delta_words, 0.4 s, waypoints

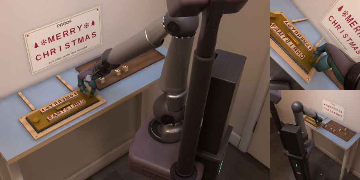R -171 980 1093, 0 100 -1, -82 0 57, 16, tips 15 31 124, 22 62 126, 7 61 125, -10 43 56, -22 42 51. Base. Camera 1013, 1 66 75, 100 -2 0

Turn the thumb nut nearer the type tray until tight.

R near 1 cw 16 close 15t506536483i498478491m499483491r500500500l501499501 B500500500
